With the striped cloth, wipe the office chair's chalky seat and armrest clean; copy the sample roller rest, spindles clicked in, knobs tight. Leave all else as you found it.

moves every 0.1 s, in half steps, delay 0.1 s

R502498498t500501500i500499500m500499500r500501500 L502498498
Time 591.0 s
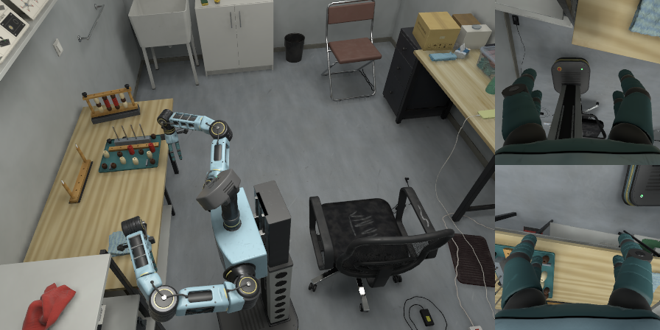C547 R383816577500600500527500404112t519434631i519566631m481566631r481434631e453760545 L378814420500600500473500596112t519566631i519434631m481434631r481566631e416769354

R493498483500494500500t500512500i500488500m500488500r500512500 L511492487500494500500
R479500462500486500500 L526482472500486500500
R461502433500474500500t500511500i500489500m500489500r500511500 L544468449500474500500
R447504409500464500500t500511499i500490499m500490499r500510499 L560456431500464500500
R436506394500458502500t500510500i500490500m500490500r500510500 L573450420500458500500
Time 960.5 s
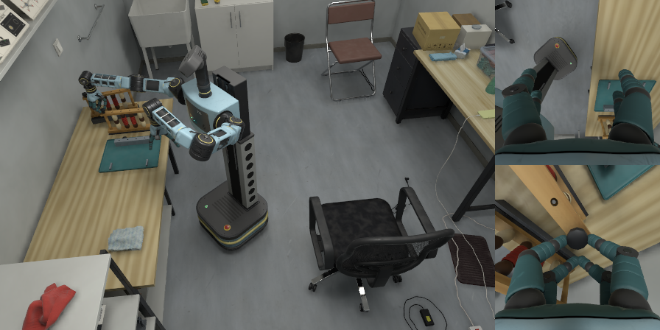C547 R250819679500600500445500416023t517480630i519519630m481506629r481497629e326773672 L382779550500600500400500492112t519566631i519434631m481434631r481566631e439740501

R510496501500530500500
R510496501500528500500
R510496501500524500500
R510496501500518500500
R510496501500514500500
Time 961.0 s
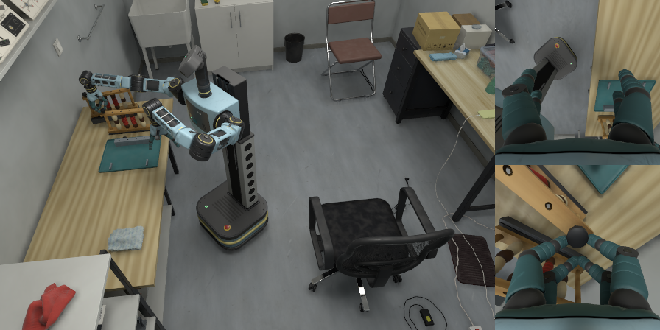C547 R250819679500600500430500428022t517482630i519519630m481506629r481497629e327774673 L382779550500600500400500492112t519566631i519434631m481434631r481566631e439740501

R510496501500512500500
R510496501500512500500
R510496501500512500500t502521490i499464480
R510496501500516500500i499464480
R510496501500524500500i498464480
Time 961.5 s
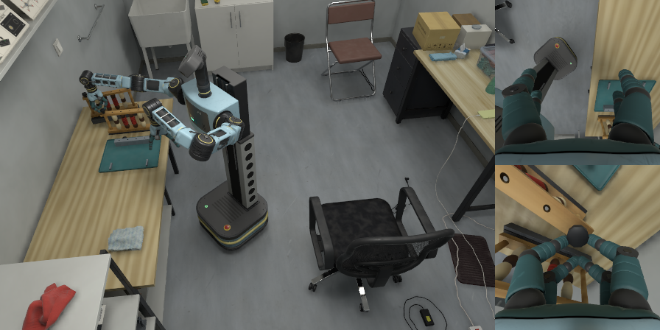C547 R251819680500600500424500434021t518482629i519519630m481506629r481497629e327774674 L382779550500600500400500492112t519566631i519434631m481434631r481566631e439740501

R512496499500528500500t501520491i498465480
R512496499500528500500i498466480
Ri498466480
R510496501500510500500t500516493i498468481m500468478r500531477
Rt500509497i500483491m500470480r500530479
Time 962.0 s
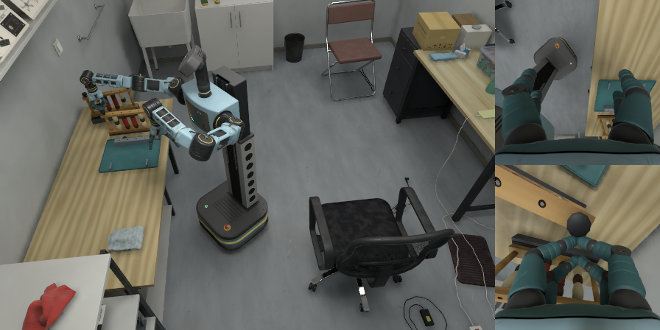C547 R251819680500600500414500449000t519494625i519504625m481506629r481497629e328774675 L382779550500600500400500492112t519566631i519434631m481434631r481566631e439740501

Ri500482490m500468479r500532478
Rt500494506i500507506m500498502r500499502
Rt500487505i500515505m500511501r500487501
R504498498t500481504i500521505m500520501r500478501
R502498500i500522503m500518500r500481500
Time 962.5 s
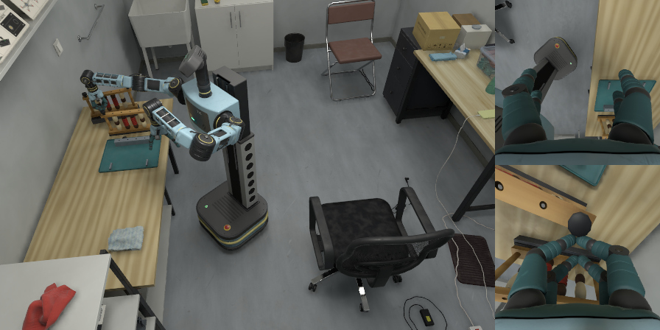C547 R252818680500600500414500450009t519485631i519511629m481510631r481490631e328774675 L382779550500600500400500492112t519566631i519434631m481434631r481566631e439740501

R502498502i500518501
R502498506i500507500
R499498508i500500499
R499498508i500497500
R499498508i500497500
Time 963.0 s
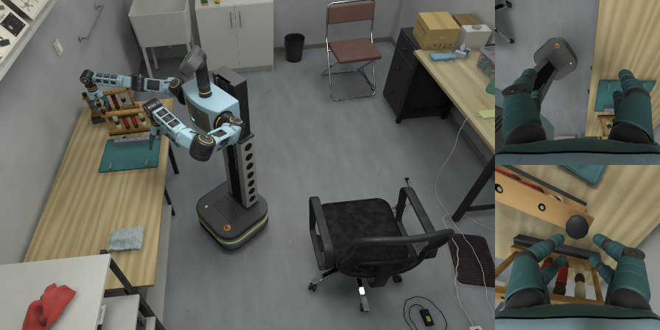C547 R251818681500600500414500449038t519474631i519528631m481526632r481474631e327773673 L382779550500600500400500492112t519566631i519434631m481434631r481566631e439740501

R499496508
R502486504
R504474500
R506462500
R506454500
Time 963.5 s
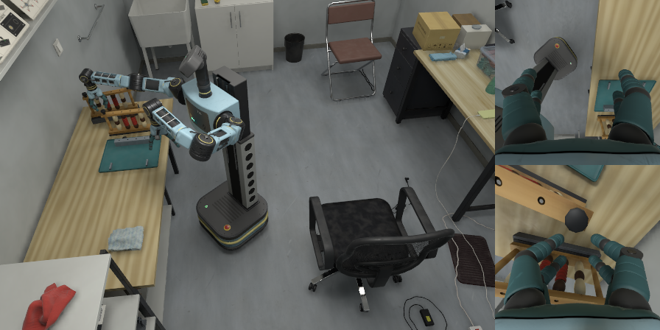C547 R250816682500600500414500449036t519474631i519526631m481526632r481474631e326770671 L382779550500600500400500492112t519566631i519434631m481434631r481566631e439740501

R504452500
R504456498
R506470498
R506484498
hold
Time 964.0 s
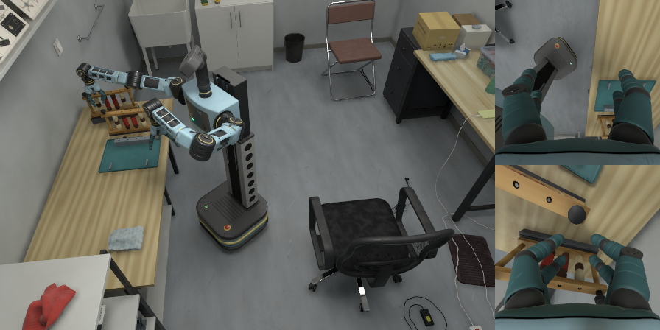C547 R250807682500600500414500449036t519474631i519526631m481526632r481474631e325765668 L382779550500600500400500492112t519566631i519434631m481434631r481566631e439740501

hold
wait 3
R506498498
hold
hold
R506498498
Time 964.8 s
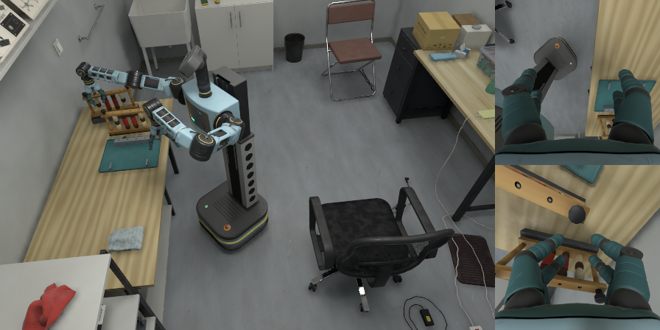C547 R250807683500600500414500449036t519474631i519526631m481526632r481474631e325765669 L382779550500600500400500492112t519566631i519434631m481434631r481566631e439740501

hold
hold
hold
R508498497500490500500
R510498495500480500500
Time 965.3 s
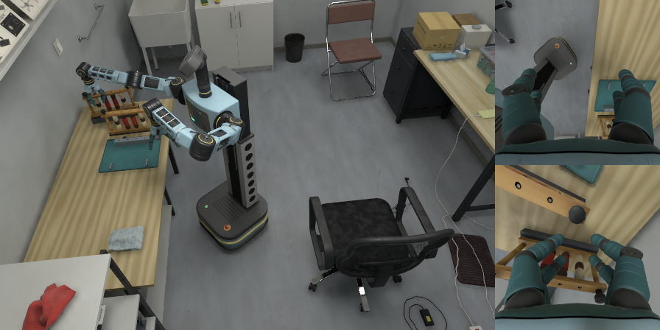C547 R250807682500600500415500448036t519474631i519526631m481526632r481474631e325765669 L382779550500600500400500492112t519566631i519434631m481434631r481566631e439740501

R512498495500468500500
R515498493500460502500
R515498493500456502500
R515498491500454500500
R515498491500454498500
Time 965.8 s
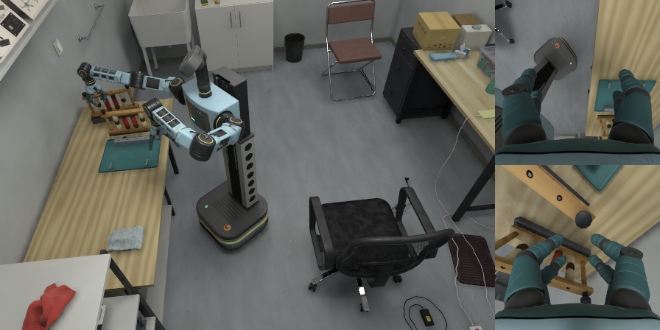C547 R252807681499600501433500426036t519474631i519526631m481526632r481474631e327770675 L382779550500600500400500492112t519566631i519434631m481434631r481566631e439740501

R515500491500454500500
R515500491500454500500
R515498493498454500500
R515498491498454500500
R515498491500454500500
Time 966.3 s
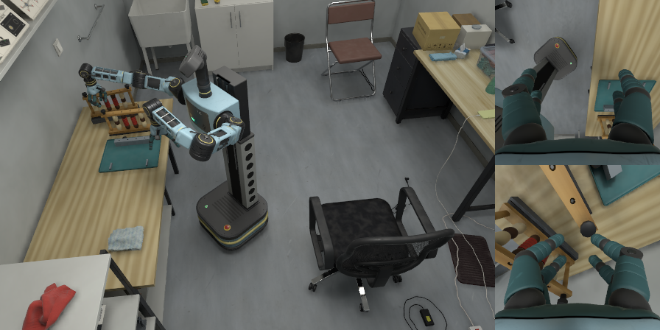C547 R254807679499600500463500407036t519474631i519526631m481526632r481474631e329771679 L382779550500600500400500492112t519566631i519434631m481434631r481566631e439740501

R515498491500456500500
R515498491500456500500
R515498493500454500500
R515498493500454500500
R515498493500454498500e506506504
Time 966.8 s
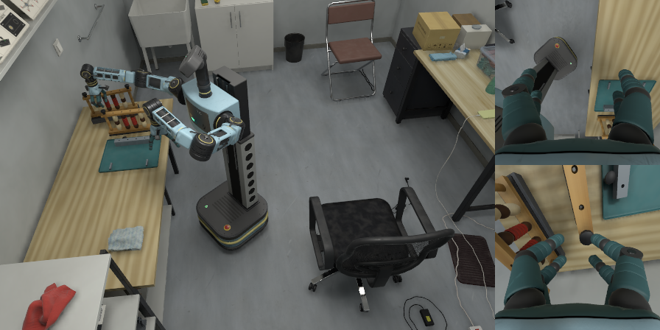C547 R257807677499600501498501400036t519474631i519526631m481526632r481474631e331772683 L382779550500600500400500492112t519566631i519434631m481434631r481566631e439740501

R513498491500454498500e502508500
R513498491500454500500
R513498491500454500500
R515498493500456500500
R515498493500456500500
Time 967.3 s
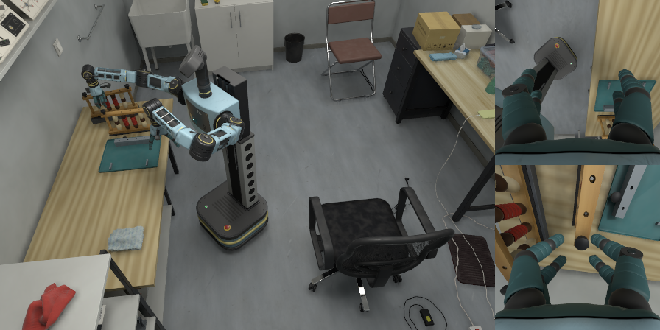C547 R259807676499600501533501405036t519474631i519526631m481526632r481474631e333772685 L382779550500600500400500492112t519566631i519434631m481434631r481566631e439740502

R515498493500454500500
R515498491498454500500
R515498491500454500500
R513498491500454500500
R513498491500454498500
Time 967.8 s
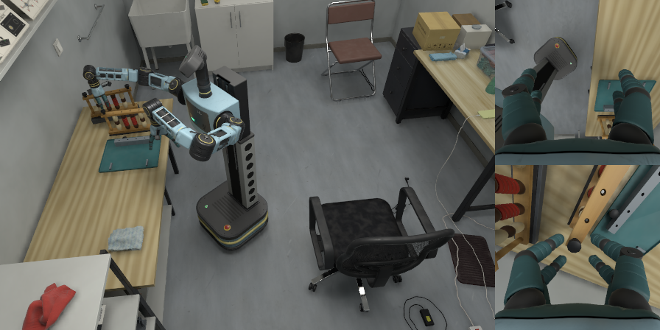C547 R261807674499600500563501423036t519474631i519526631m481526632r481474631e335772688 L382779550500600500400500492112t519566631i519434631m481434631r481566631e439740502

R513498493500454498500
R515498493500456500500
R515498493500456500500
R515498493500454500500
R513498493498454500500
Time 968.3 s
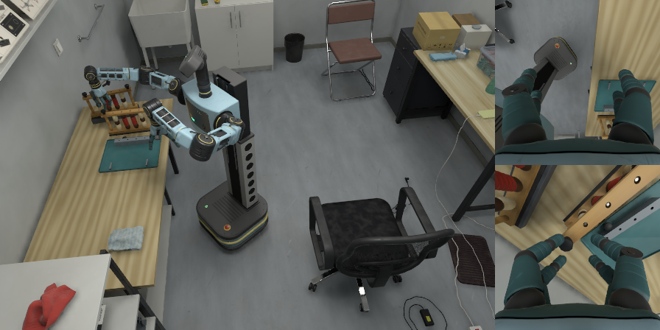C547 R263807672500600500586500449036t519474631i519526631m481526632r481474631e336770689 L382779550500600500400500492112t519566631i519434631m481434631r481566631e439740502

R513500491500454500500
R513500491500454500500
R513500493500454500500
R513498493500456500500
R515500493500456500500
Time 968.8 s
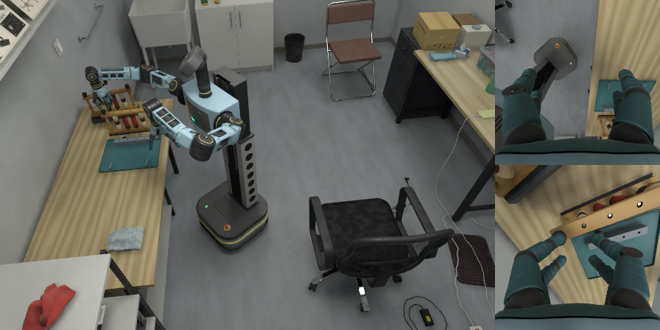C547 R265808670500600500599500486036t519474631i519526631m481526632r481474631e337769691 L382779550500600500400500492112t519566631i519434631m481434631r481566631e439740502

R515500493500454500500
R513500493500454500500
R513500493500454500500
R513502493500454500500
R513502493500454500500
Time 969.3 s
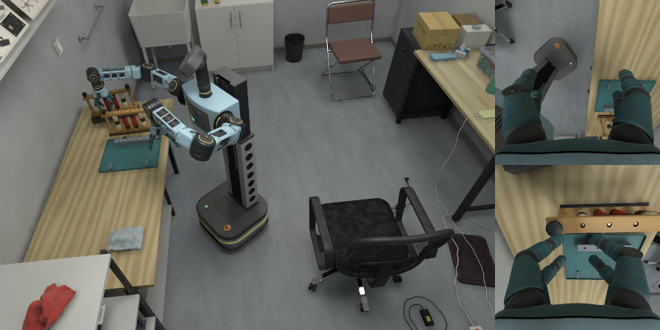C547 R267808669500600501598500518036t519474631i519526631m481526632r481474631e339768693 L382779550500600500400500492112t519566631i519434631m481434631r481566631e439740502

R513502493500454500500
R513502493498458500500
R508500495500470500500
hold
R504498498
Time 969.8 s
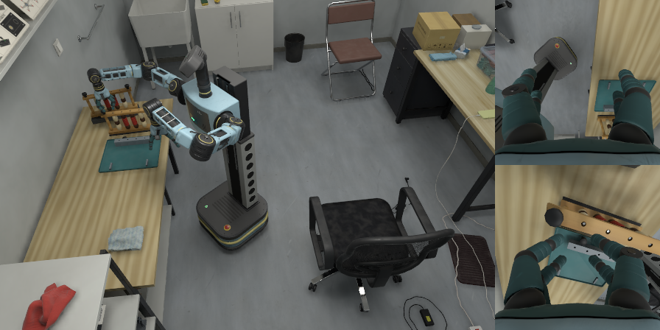C547 R269809668500600500590500543036t519474631i519526631m481526632r481474631e340766694 L382779550500600500400500492112t519566631i519434631m481434631r481566631e439740502

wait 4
R502498500
hold
hold
hold
R506500498500484500500
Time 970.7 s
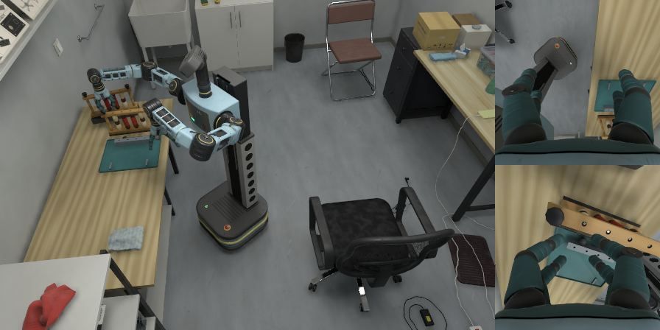C547 R269809668500600500590500544036t519474631i519526631m481526632r481474631e340767694 L382779550500600500400500492112t519566631i519434631m481434631r481566631e439740502

R508502497498470500500
R510502495498458500500
R513502493500454500500
R513504493500454500500
R513504493500454500500
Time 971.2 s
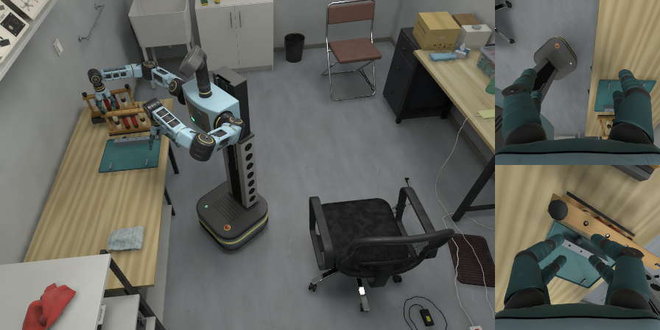C547 R270810667500600500576500565036t519474631i519526631m481526632r481474631e341765695 L382779550500600500400500492112t519566631i519434631m481434631r481566631e439740502

R513504493500454500500
R513504493500454500500
R513504493500454500500
R513504493500454500500
R511502493500456500500
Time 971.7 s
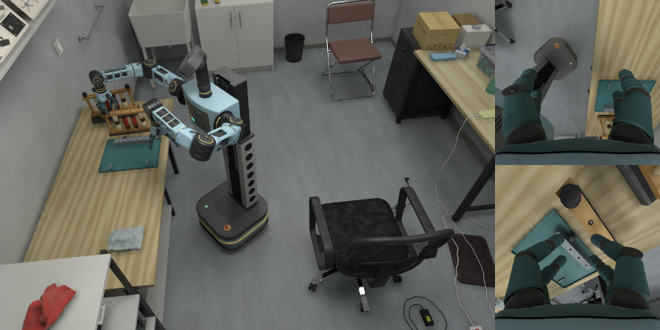C547 R272811665500600500549500587036t519474631i519526631m481526632r481474631e342764696 L382779550500600500400500492112t519566631i519434631m481434631r481566631e439740502

R511504493500456500500
R511504493500454500500
R513504493500454500500
R513504493500454500500
R513504493500454500500
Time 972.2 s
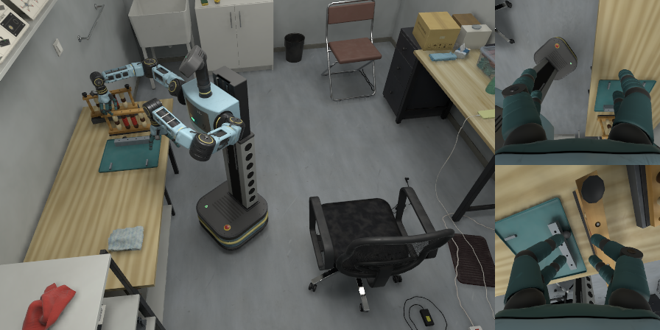C547 R274812664500600500516500599036t519474631i519526631m481526632r481474631e343763697 L382779550500600500400500492112t519566631i519434631m481434631r481566631e439740502

R510502495500454500500
R513502493500456500500
R513504493498456500500
R513504493498454500500
R511504493500454500500
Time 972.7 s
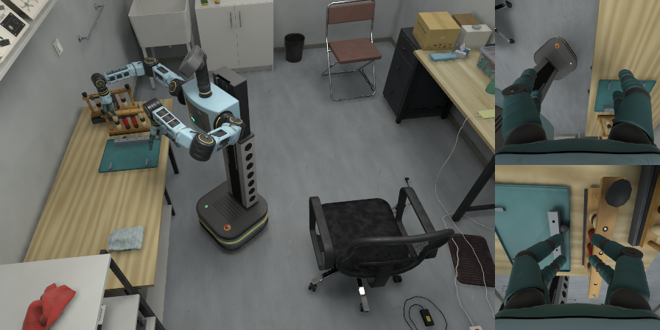C547 R276813662500600500481500598036t519474631i519526631m481526632r481474631e344761698 L382779550500600500400500492112t519566631i519434631m481434631r481566631e439740502

R513504493500454500500
R513504493500456500500
R513504493500456500500
R511504493500454500500
R511504493500454500500
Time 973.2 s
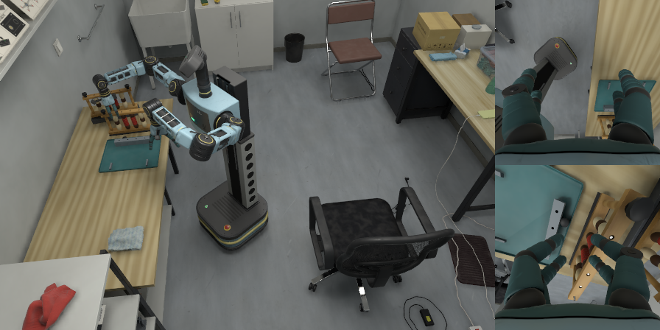C547 R278815660500600500448500585036t519474631i519526631m481526632r481474631e345760698 L382779550500600500400500492112t519566631i519434631m481434631r481566631e439740502

R510504495500454500500
R511504493500454500500
R510504495500454500500
R510504495500454500500
R510504495500456500500
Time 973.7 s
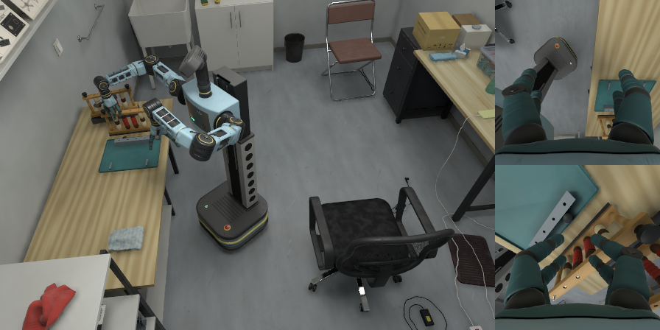C547 R279816659500600500421500562036t519474631i519526631m481526632r481474631e345759699 L382779550500600500400500492112t519566631i519434631m481434631r481566631e439740502

R511504493500456500500
R510504495500454500500
R510506495498454500500
R508506495498454500500
R508510495500456500500
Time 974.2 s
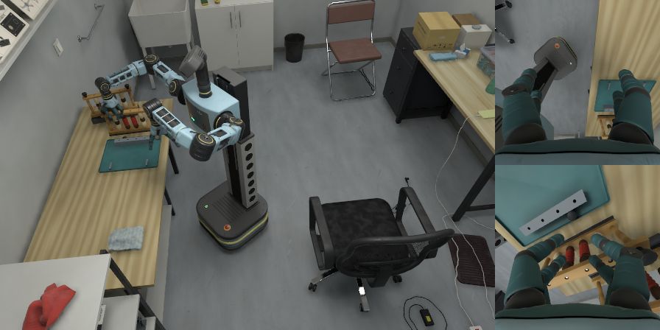C547 R281818658500600500405500531036t519474631i519526631m481526632r481474631e346759699 L382779550500600500400500492112t519566631i519434631m481434631r481566631e439740502

R510532495500464500500
R513558493500474500500
R511588493
R508606497500494502500
R506602498
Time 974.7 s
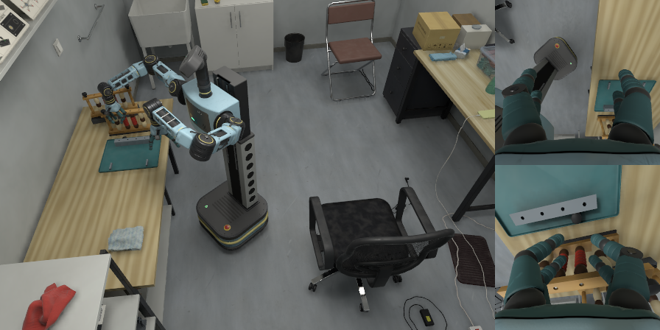C547 R283829656500600500400500510036t519474631i519526631m481526632r481474631e345761698 L382779550500600500400500492112t519566631i519434631m481434631r481566631e439740502

R504580500
R502546500
hold
hold
R504498500500500500500
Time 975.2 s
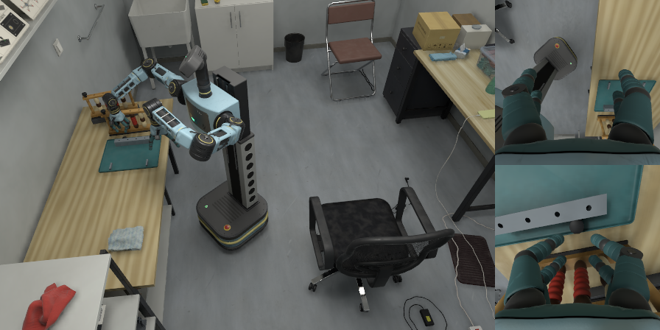C547 R283843656500600500400500509036t519474631i519526631m481526632r481474631e343763697 L382779550500600500400500492112t519566631i519434631m481434631r481566631e439740502

hold
R502502500
R504522498
R504546498
R504562498
R504566500
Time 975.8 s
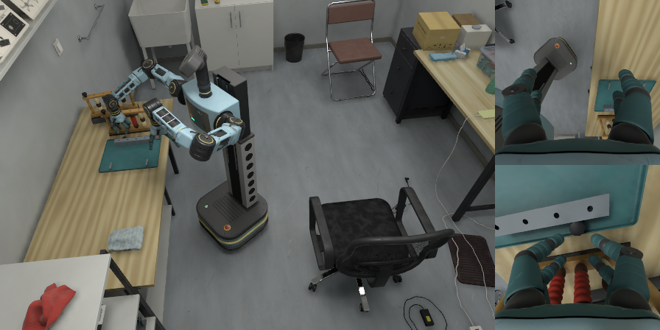C547 R283850656500600500400500509036t519474631i519526631m481526632r481474631e342766696 L382779550500600500400500492112t519566631i519434631m481434631r481566631e439740502

R504552498
R504536500
R504518500
hold
hold
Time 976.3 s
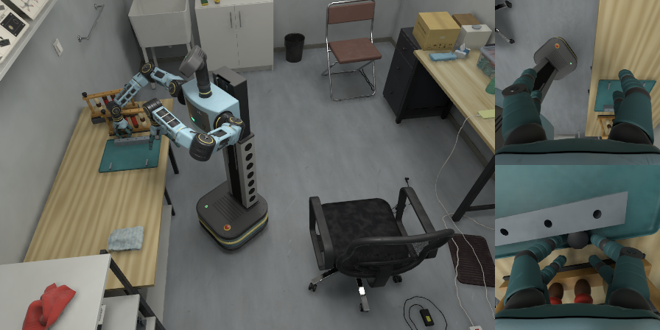C547 R283858656500600500400500509036t519474631i519526631m481526632r481474631e341770695 L382779550500600500400500492112t519566631i519434631m481434631r481566631e439740502

hold
Rt500506500i500495500m500494500r500506500
hold
Rt500506500i500495500m500494500r500506500
Rt500505500i500495500m500494500r500506500
Rt500503499i500496499m500496499r500504499
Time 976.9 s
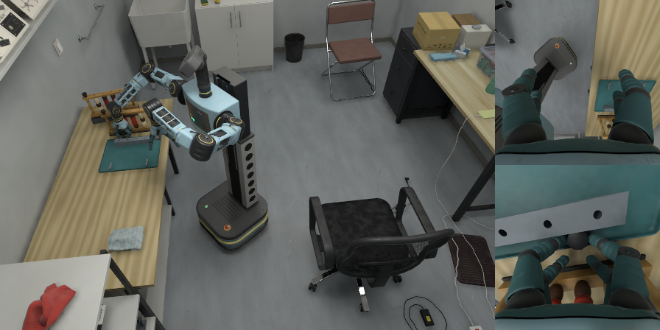C547 R283858656500600500400500509027t519479632i519523631m481520631r481480631e341770695 L382779550500600500400500492112t519566631i519434631m481434631r481566631e439740502

Rt500505498i500491497m500492497r500508497
Rt500508496i500486495m500489495r500511495
hold
R502496500t500510497i500485495m500493497r500507497
R502482500
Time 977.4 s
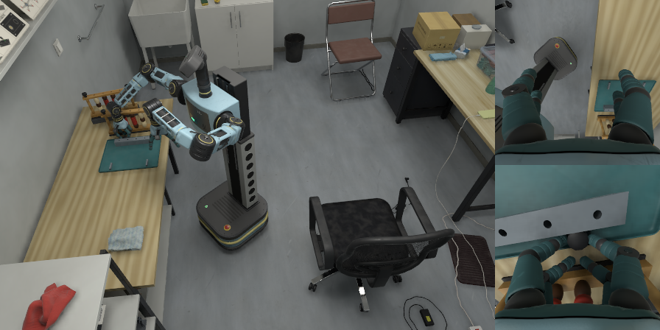C547 R283858656500600500400500509025t519480630i519521631m481508627r481492627e341770695 L382779550500600500400500492112t519566631i519434631m481434631r481566631e439740502

R504462500m500498500r500502500
R518434501
R534412505500498500500
R553402508e542424530
R567402512e552422530
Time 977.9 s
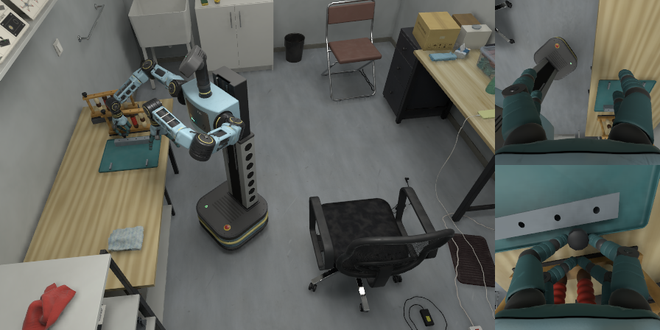C547 R286846657499600500400499508024t519481631i519521631m481507627r481493627e345759699 L382779550500600500400500492112t519566631i519434631m481434631r481566631e439740502

R573404512500498498500
R575406512500496498500
R575404512
R577406516
R578412528498498498500
